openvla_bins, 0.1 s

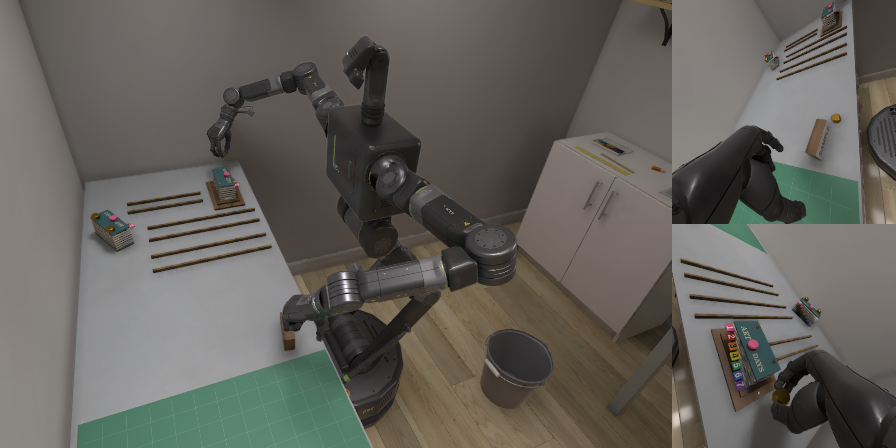R -457 -286 1761, -7 80 60, -52 49 -70, 17, tips 15 30 124, 24 60 125, 6 63 125, -10 43 56, -22 42 51. L -80 253 1054, -6 80 60, 89 32 -33, 52, tips 15 -1 124, 15 -93 125, 6 -44 74, -9 -40 66, -21 -39 60. Base. Camera 1811, 6 -79 -61

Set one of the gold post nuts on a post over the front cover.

127 131 124 129 109 114 6 128 128 128 128 128 128 128 128 128 128 128 128 128 128 128 128 128 128 128 128 128 139 128 128 128 128 128 128 128 128 128 128 128 128 128 128 128 128 128 128
